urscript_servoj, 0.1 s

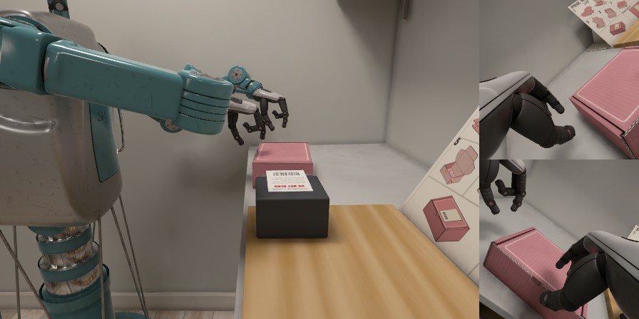R joints 82 11 -85 110 22 -101 102, 513 28 937, 27 12 -96, 95 -19 24, 29, tips 15 17 124, 15 77 126, 6 44 74. L joints 52 22 -15 87 55 -73 -12, 633 170 940, 13 -29 -95, -80 53 -27, 13, tips 15 -27 124, 15 -67 125, 7 -43 74. Torso joints 259. Base. Camera 345 -780 1118, 16 95 -28, 98 -17 -4
servoj([1.4377, 0.1893, -1.4904, 1.9205, 0.3864, -1.7652, 1.7883]) # right
rq_move(179) # right
set_thumb([0.015, 0.017, 0.124]) # right
set_index([0.015, 0.077, 0.126]) # right
set_middle([0.006, 0.044, 0.074]) # right
servoj([0.9010, 0.3828, -0.2680, 1.5169, 0.9592, -1.2807, -0.2152]) # left
rq_move(220) # left
set_thumb([0.015, -0.027, 0.124]) # left
set_index([0.015, -0.067, 0.125]) # left
set_middle([0.007, -0.043, 0.074]) # left
set_torso([0.259])
set_base([0.000, 0.000, 0.0000])

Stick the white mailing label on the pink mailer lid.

servoj([1.4376, 0.1879, -1.4909, 1.9189, 0.3862, -1.7645, 1.7880]) # right
rq_move(178) # right
set_thumb([0.015, 0.016, 0.124]) # right
servoj([0.9005, 0.3832, -0.2675, 1.5162, 0.9599, -1.2802, -0.2163]) # left
set_base([0.000, 0.001, -0.0044])
